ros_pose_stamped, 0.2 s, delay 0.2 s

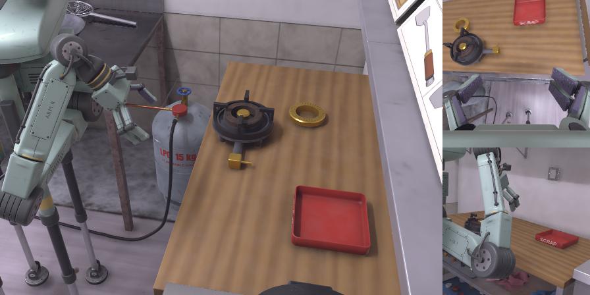R 432 -201 261, 62 0 -78, -19 -97 -16, 120. Base. Camera 511 -1119 912, 8 77 -63, 100 -9 2
pose: {position: {x: 0.4323, y: -0.2008, z: 0.2610}, orientation: {x: -0.937, y: 0.119, z: -0.326, w: 0.044}}
gripper: {position: 0.1199}
base: {forward: 0.0000, left: 0.0000, turn_left: 0.000}

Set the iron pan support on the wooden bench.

pose: {position: {x: 0.4307, y: -0.2003, z: 0.2622}, orientation: {x: -0.936, y: 0.119, z: -0.328, w: 0.043}}
base: {forward: 0.0228, left: -0.0061, turn_left: -0.005}
